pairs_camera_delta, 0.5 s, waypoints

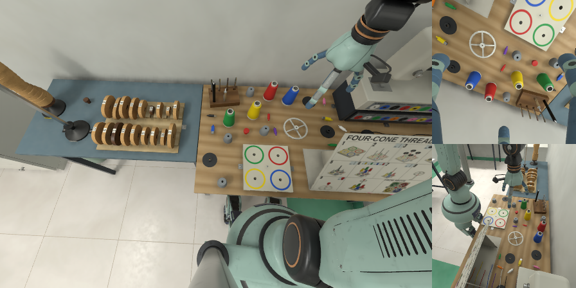R 311 -171 480, 0 37 93, -99 -10 4, 142, tips 0 -82 147, 71 41 147, -71 41 147. Base. Camera 739, 0 -36 -93

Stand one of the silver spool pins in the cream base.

position x=+1 y=+0 z=+0 rotation rx=+0.0 ry=-0.1 rz=+0.1 | base forward=+0 left=+20 turn_left=+3.0
